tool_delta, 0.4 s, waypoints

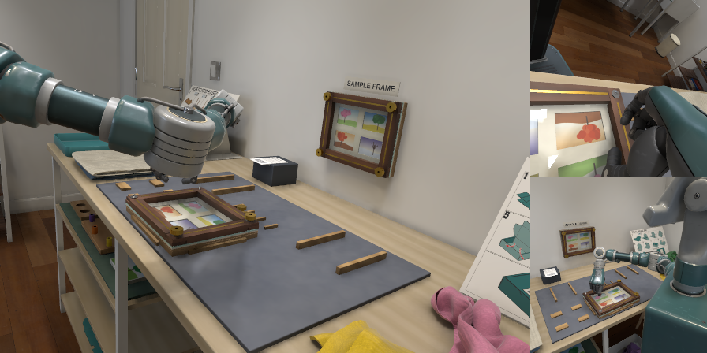R -194 302 919, -1 100 1, -100 -1 1, 18, tips 17 23 107, 17 70 107, 6 43 74, -10 42 64, -22 40 58. Base. Camera 1188, 3 27 96, 100 -10 0

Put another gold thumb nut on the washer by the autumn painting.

R484373499501500558500t500501500i500500500m500500500r500499501l501499500
